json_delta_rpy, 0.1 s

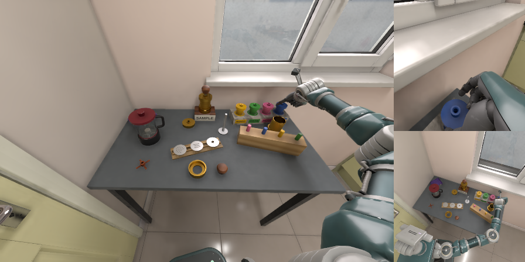R 650 -647 120, 57 12 -82, 20 -98 -1, 41, tips 15 8 124, 15 85 126, 6 43 74, -10 41 65, -22 39 58. Base. Head -13 44. Camera 133 -24 520, 70 -16 -70, -22 -97 0

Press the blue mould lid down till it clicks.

{"arm": {"position": {"x": 0.2, "y": 0.1, "z": 0.6}, "grip": 0.27, "thumb": {"thumb_x": 0.0, "thumb_y": 2.9, "thumb_z": 0.0}, "index": {"index_x": 0.0, "index_y": -3.3, "index_z": 0.0}}}
